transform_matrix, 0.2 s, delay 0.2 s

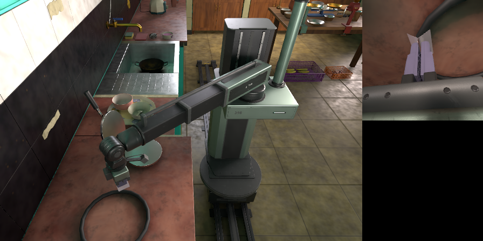R 538 -579 73, 0 0 -100, 86 52 0, 2. Base. Camera 1083 -351 840, -76 0 -65, 0 100 0
matrix: -0.516 0.856 0.005 0.538 0.856 0.516 0.000 -0.579 -0.003 0.004 -1.000 0.073; gripper: 0.002
base: 0.000 0.000 0.000

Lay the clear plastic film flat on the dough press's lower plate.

matrix: -0.384 0.923 0.000 0.451 0.923 0.384 0.004 -0.555 0.004 0.002 -1.000 0.073; gripper: 0.005
